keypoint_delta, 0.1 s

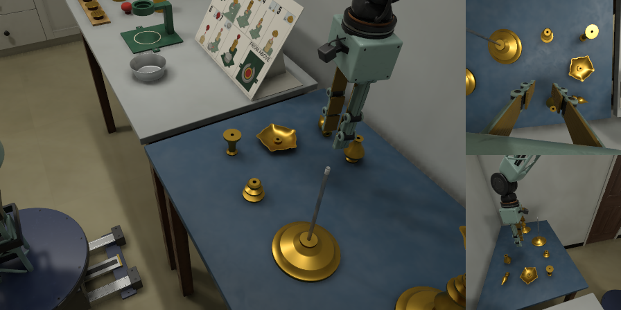R 237 565 652, -2 100 -1, -22 0 97, 48. Camera 730, 1 70 71, 100 -2 0

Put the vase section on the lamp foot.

R539516533506500501506500501
